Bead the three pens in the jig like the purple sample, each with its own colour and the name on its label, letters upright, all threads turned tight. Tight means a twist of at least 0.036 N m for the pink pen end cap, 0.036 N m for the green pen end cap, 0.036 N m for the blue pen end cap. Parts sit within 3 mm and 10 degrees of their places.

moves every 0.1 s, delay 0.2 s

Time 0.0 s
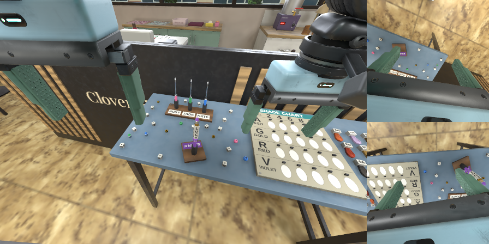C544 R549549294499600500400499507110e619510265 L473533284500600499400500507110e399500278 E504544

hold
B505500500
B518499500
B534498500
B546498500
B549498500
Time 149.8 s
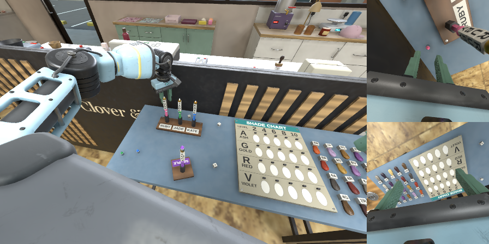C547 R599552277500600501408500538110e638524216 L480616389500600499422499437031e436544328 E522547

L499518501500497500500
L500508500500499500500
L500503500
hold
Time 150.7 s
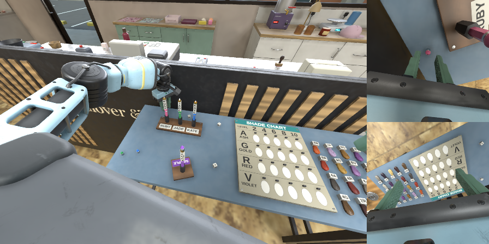C547 R599552277500600501408500538110e638524217 L479628390500600500428500431031e439551328 E522547

L500506500
hold
hold
L500500500
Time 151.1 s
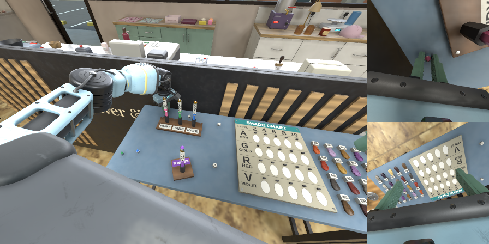C547 R599552277500600501408500538110e638524217 L479633390500600500427500431012e440553328 E522547

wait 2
L500484500500497500500e497487501
L500468499500494500500
L500455498500489500500
L500454495499484500500
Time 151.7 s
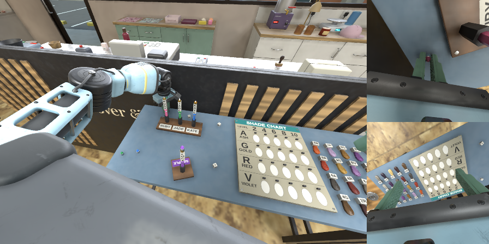C547 R599552277500600501408500538110e638524216 L479630390500600500429500430012e439551328 E522547

L501449493500481500500
L502451489500481500500
L502452486500481500500
L502454481499481500500e486471494
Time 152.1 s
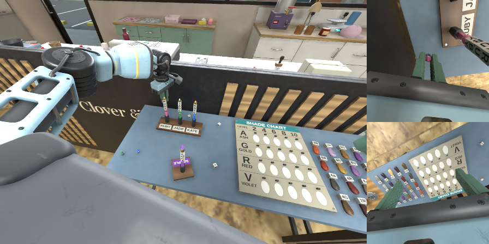C547 R599552277500600501408500538110e638524217 L479609388500600500446500416012e433539328 E522547

L503460474499481500500e483472492
L503469470500483500500
L502484472500488500500
L502496477499493500500
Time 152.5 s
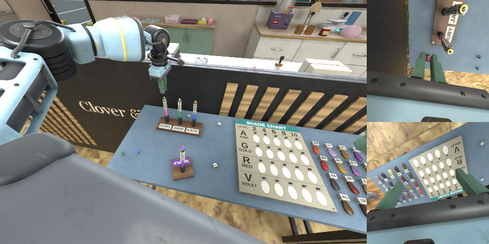C547 R599552277500600501408500538110e638524217 L480588378500600500476500403012e423524324 E522547

L502502488
L501501497
hold
hold
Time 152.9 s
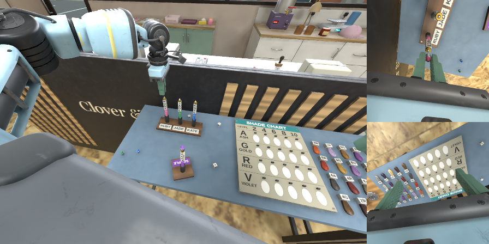C547 R599552277500600501408500538110e638524217 L481586370499600500485500401012e420523323 E522547

hold
L501502501
L502505501
L502506500
L501506500
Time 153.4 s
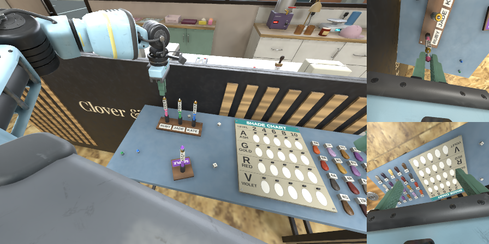C547 R599552277500600501408500538110e638524217 L481586370500600499485499401012e420523323 E522547

L500506500
L500506500
L500505500
L500505500
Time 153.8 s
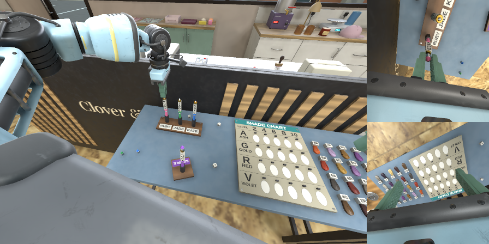C547 R599552277500600501408500538110e638524217 L481589370499600500484499401012e421524323 E522547

L500504500
hold
L500503500
L500500500
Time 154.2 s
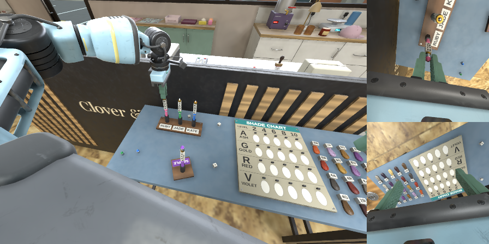C547 R599552277500600501408500538110e638524217 L482590370500600500484500401012e421525324 E522547

hold
hold
hold
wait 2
L500501500500522500500
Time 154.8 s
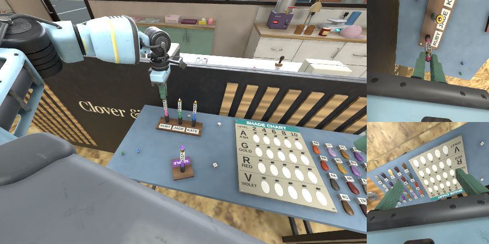C547 R599552277500600501408500538110e638524217 L481590370499600500484500401012e421525323 E522547

L500501500500544500500
L500502500500552500500
L500502500500551500500e499502500
L500502500500551500500
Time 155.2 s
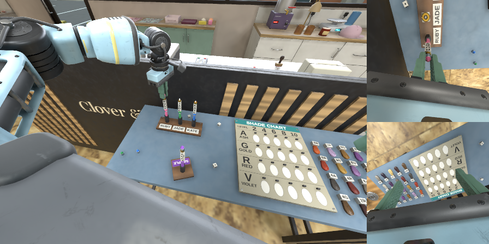C547 R599552277500600501408500538110e638524217 L482590370500600500437500423012e420527324 E522547

L500502500500552500500
L499502500500553500500
L499502500500552500500
L499502500500551501500e500501500
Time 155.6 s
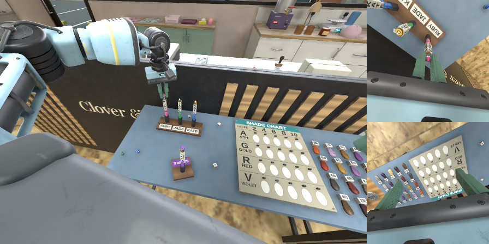C547 R599552277500600501408500538110e638524217 L482590370500600500400500491012e419528324 E522547

L499502500500548501500
L499502500500530501500
L499502500500511500500
hold
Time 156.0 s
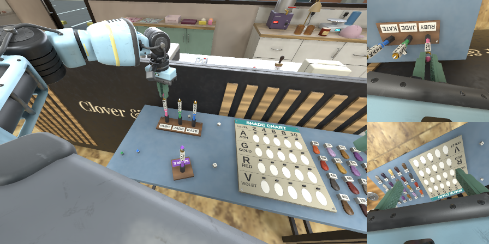C547 R599552277500600501408500538110e638524217 L482590370500600500414500551012e419529324 E522547

hold
L499502500499476501508
L499502500499453500500
L500500500500445500500
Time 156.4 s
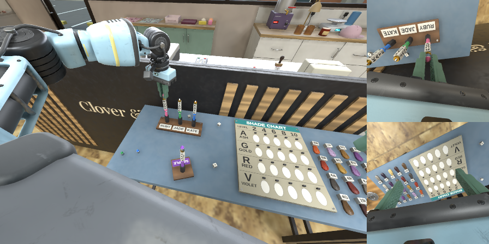C547 R599552277500600501408500538110e638524217 L482590370500600500414500551014e419529324 E522547

L500499500500445500500e501493499
L500500500500446500500
L500500500500446500500
L500500499500445500500
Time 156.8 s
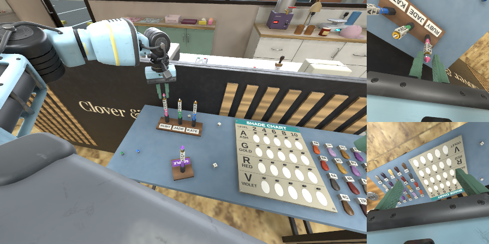C547 R599552277500600501408500538110e638524216 L481591370500600500404500471020e420528324 E522547

L500500500500445500500e501495499
L500500500500445500500
L501499500500445500500
L500500500500446500500e502494499
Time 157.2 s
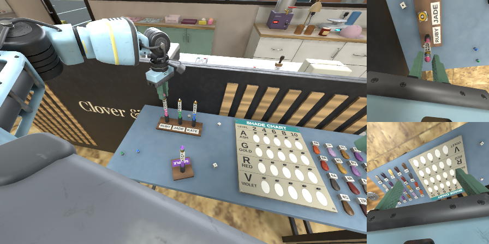C547 R599552277500600501408500538110e638524217 L481591370500600500457500410020e420526324 E522547

L500500500500446500500
L500500500500445500500
L500501500500445500500
L500499500500446500500e501492498
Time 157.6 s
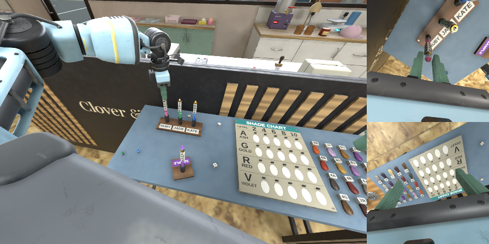C547 R599553278500600501408500538110e638524217 L481591370500600500538500407020e421524323 E522547

L500500499500446500500
L500500499500445500500
L501499500500445500500
L500500500500446500500e503492498
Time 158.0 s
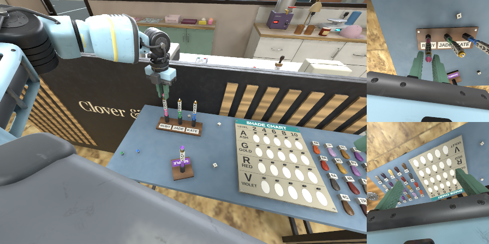C547 R599552277500600501408500538110e638524217 L481591370500600500594500465020e421521323 E522547

L500500500500445500500
L500500500500445500500
L500502500499446500500
L500499501500446500500e504491498
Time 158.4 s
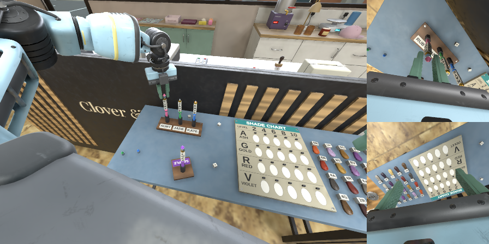C547 R599553278500600501408500538110e638524217 L482591370500600500589500546020e423519323 E522547

L500499500500446500500
L500500499500445500500
L500500500500453500490
Re500500499 L500501500500491500500e496510503
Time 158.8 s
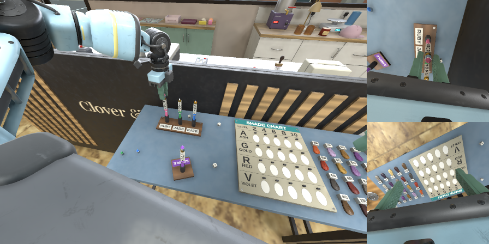C547 R599552278500600501408500538110e638524217 L481591370500600500527500596020e424516322 E522547

L500500500500533500500e491520505
L499500500500551500497
L500500500500555500500
L500500499500555500500
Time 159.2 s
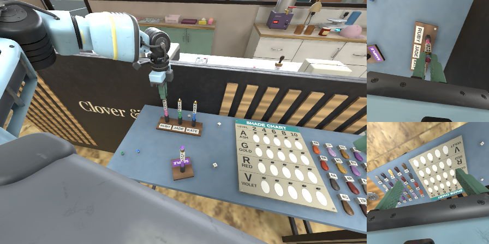C547 R599552278500600501408500538110e638524216 L481591370500600500531500595012e423519322 E522547

L500500499500554500500
L500501499500555500500
L499501499500556500500e499503501
L499501499500555500500
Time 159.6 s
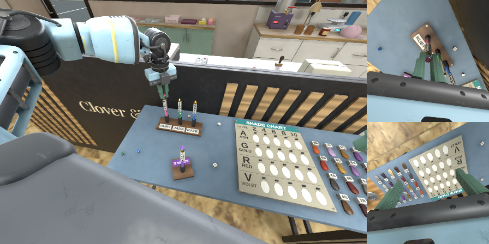C547 R599553278500600501408500538110e638524216 L482591370500600500595500531012e421524323 E522547

L499501499500555500500
L499501500500554500500
L499501500500554500500
L499501499500554500500e499502500
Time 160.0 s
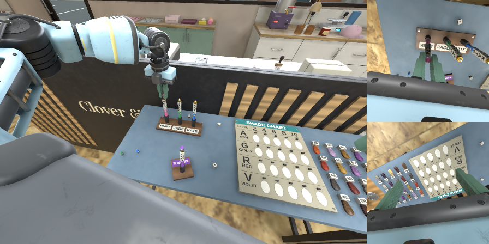C547 R599552277500600501408500538110e638524216 L481590370500600500586500450012e420525323 E522547

L499501499500555500500
L499501500500555501500
L499501500500554500500
L499501500500554500500
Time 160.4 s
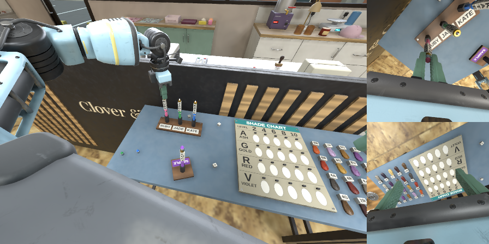C547 R599553278500600501408500538110e638524216 L482591370500600500531500405012e420526324 E522547

L499501500500555500500e499502500
L499501500500555500500
L499501500500554500500
L499501500500555500500
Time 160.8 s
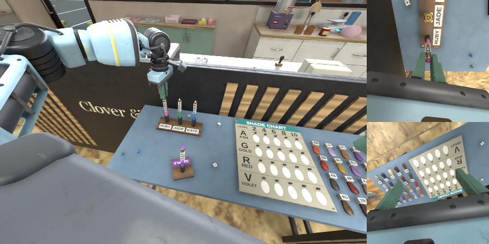C547 R599552277500600501408500538110e638524217 L482591370500600500442500419012e419529324 E522547

L499501500500554500500
L499501500500554500500e499501500
L499501500500554500500
L499501500500555500500
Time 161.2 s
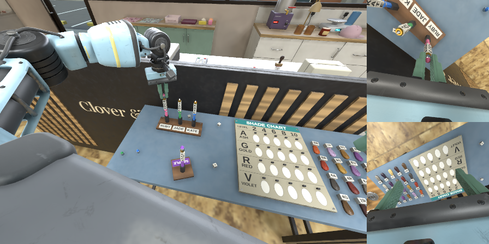C547 R599552277500600501408500538110e638524216 L482591370500600500402500478012e419531324 E522547

L499501500500551500500
L499501500500531500500
L499501500500510500500
hold
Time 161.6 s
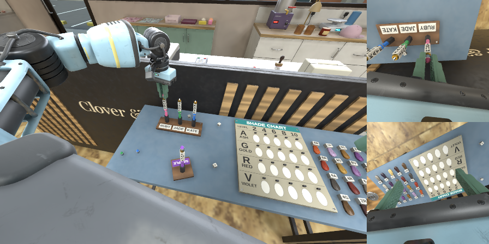C547 R599552277500600501408500538110e638524216 L481591370500600500416500554012e419532324 E522547

hold
L500501500500477500508e502495500
L500501500500454500500
L500501500500445500500
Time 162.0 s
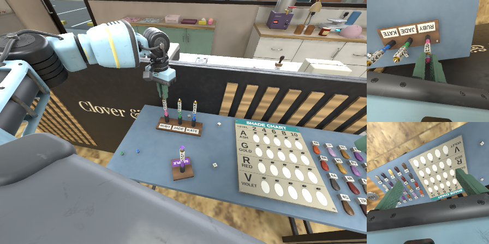C547 R599552277500600501408500538110e638524216 L481591370500600500414500551012e418532324 E522547

L499501500499445500500
L499501500499446500500
L500500500500445500500e501494499
L501499500500445500500
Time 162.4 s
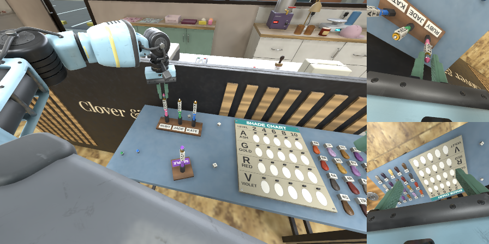C547 R599552277500600501408500538110e638524216 L481591370500600499404500473020e419530324 E522547

L501499500500446500500
L500501500500445500500
L500499501500446500500e501494499
L500500500500445500500
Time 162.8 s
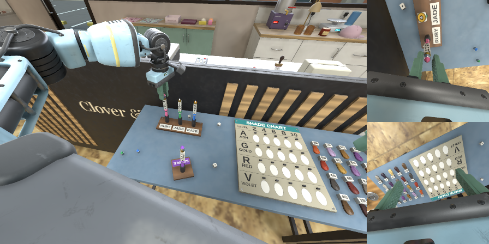C547 R599553278500600501408500538110e638524216 L481591370500600500465500406020e419529324 E522547

L501499500500445500500
L500500500500446500500
L500500500500446500500e501494499
L500500500500446500500
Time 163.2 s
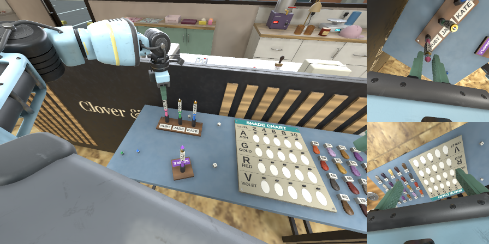C547 R599552277500600501408500538110e638524217 L481591370500600500536500407020e420527324 E522547

L501499500500446500500
L500500500500445500500
L500500500500445500500e502494499
L500500500500446500500
